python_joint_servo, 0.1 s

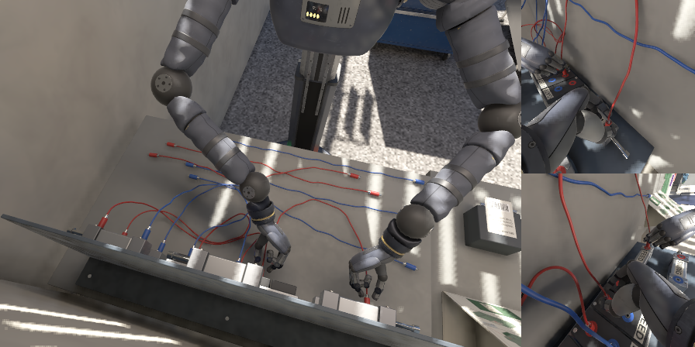R joints 56 21 -91 76 21 -32 -26, 628 -28 61, 76 -20 -62, 2 96 -29, 8, tips 15 31 124, 16 63 126, 6 44 74, -10 40 66, -22 39 59. L joints 39 42 -61 83 48 -34 -79, 633 235 74, 77 26 -58, 2 90 43, 7, tips 15 -31 124, 16 -63 126, 6 -43 74, -10 -40 66, -21 -39 59. Torso joints 865. Base. Camera 780 11 848, -46 -13 -88, -24 97 -1
right.servo_j([0.971, 0.374, -1.588, 1.331, 0.374, -0.550, -0.454])
right.gripper.move(0.008)
right.move_thumb(0.015, 0.031, 0.124)
right.move_index(0.016, 0.063, 0.126)
right.move_middle(0.006, 0.044, 0.074)
right.move_ring(-0.010, 0.040, 0.066)
right.move_little(-0.022, 0.039, 0.059)
left.servo_j([0.685, 0.733, -1.067, 1.446, 0.836, -0.596, -1.377])
left.gripper.move(0.007)
left.move_thumb(0.015, -0.031, 0.124)
left.move_index(0.016, -0.063, 0.126)
left.move_middle(0.006, -0.043, 0.074)
left.move_ring(-0.010, -0.040, 0.066)
left.move_little(-0.021, -0.039, 0.059)
torso.move(0.865)
base.move(0.000, 0.000, 0.000)

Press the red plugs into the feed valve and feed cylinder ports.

right.servo_j([0.975, 0.380, -1.586, 1.342, 0.374, -0.566, -0.452])
right.gripper.move(0.002)
right.move_thumb(0.015, 0.035, 0.124)
right.move_index(0.016, 0.057, 0.126)
right.move_middle(0.007, 0.044, 0.074)
right.move_little(-0.021, 0.038, 0.059)
left.servo_j([0.688, 0.724, -1.066, 1.449, 0.819, -0.609, -1.366])
left.gripper.move(0.001)
left.move_thumb(0.014, -0.036, 0.124)
left.move_index(0.016, -0.057, 0.126)
